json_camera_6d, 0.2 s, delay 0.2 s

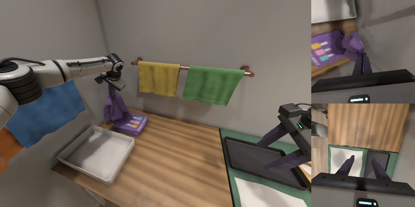R 371 175 352, -5 75 66, 34 -61 72, 69. L -281 -64 672, -39 45 80, -81 -59 -6, 4. Base. Head 10 35. Camera 1359, 0 -82 -57
{"right": {"position": [0.371, 0.175, 0.352], "rotation": [-0.939, -0.258, 0.226, 0.340, -0.610, 0.716], "gripper": 0.069}, "left": {"position": [-0.281, -0.064, 0.672], "rotation": [-0.443, 0.674, -0.591, -0.808, -0.586, -0.063], "gripper": 0.004}, "base": [0.000, 0.000, 0.000], "head": [0.177, 0.611]}

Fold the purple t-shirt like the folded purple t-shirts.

{"right": {"position": [0.371, 0.175, 0.352], "rotation": [-0.939, -0.259, 0.227, 0.341, -0.610, 0.715], "gripper": 0.069}, "left": {"position": [-0.242, -0.050, 0.665], "rotation": [-0.440, 0.670, -0.598, -0.802, -0.593, -0.074], "gripper": 0.000}, "base": [0.000, 0.000, -0.001], "head": [0.179, 0.610]}
